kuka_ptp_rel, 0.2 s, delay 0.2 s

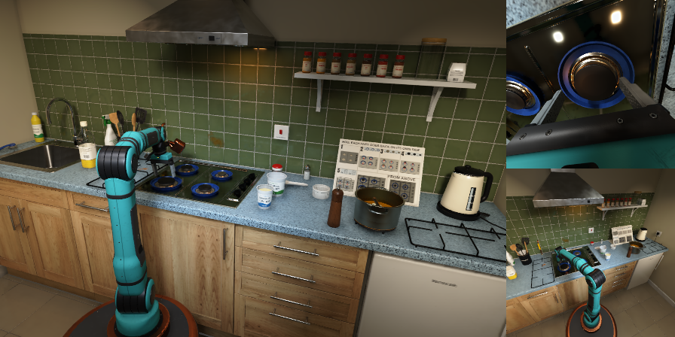R joints -39 -7 106 -7 78 23, 498 314 58, 11 -7 -99, -28 96 -10, 101. Base. Camera -532 -1004 720, 76 54 -36, 59 -81 3

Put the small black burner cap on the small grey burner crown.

PTP_REL {A1 -2.78, A2 -0.31, A3 0.67, A4 -5.94, A5 2.51, A6 14.88}
GRIP(80.8)
